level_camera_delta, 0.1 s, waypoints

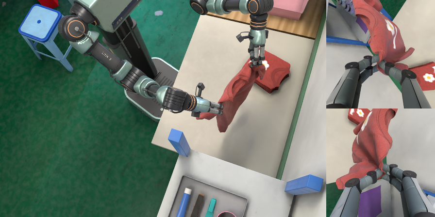R 19 1202 360, 63 78 3, 75 -60 -29, 0, tips 0 -4 142, 12 8 144, -12 8 145. L 177 1203 552, -6 77 -63, -26 60 76, 0, tips 0 4 142, 12 -8 145, -12 -6 144. Base. Camera 1695, -15 94 30, 99 16 0

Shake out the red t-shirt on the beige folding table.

R476536519501502500500t500516491i500486494m500485493 L475536519501499500501t500484491i500516493m500513494 B502500500
